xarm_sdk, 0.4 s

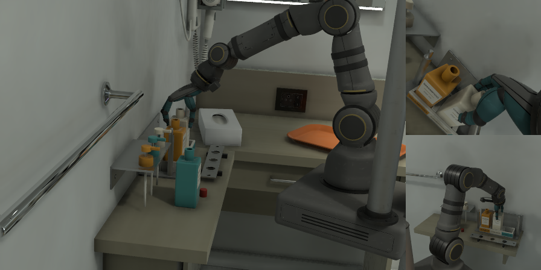R 505 121 112, 1 0 -100, 91 42 1, 44, tips 12 10 105, 18 66 105, 3 66 105. Base. Camera -360 1397 571, 50 -81 -30, -84 -54 5
arm.set_servo_cartesian([505.4, 120.8, 112.0, 179.6, 0.2, 115.0])
arm.set_gripper_position(462)
arm.move_thumb(12.2, 9.8, 104.5)
arm.move_index(17.8, 66.0, 105.1)
arm.move_middle(3.1, 66.5, 105.1)
base.move(0.0, 0.0, 0.0)

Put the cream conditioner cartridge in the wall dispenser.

arm.set_servo_cartesian([504.3, 121.0, 89.8, 179.8, 0.1, 115.1])
arm.set_gripper_position(305)
arm.move_thumb(15.4, 44.7, 94.6)
arm.move_index(17.5, 43.7, 99.4)
arm.move_middle(3.4, 54.3, 102.2)
base.move(0.0, -0.1, 0.0)
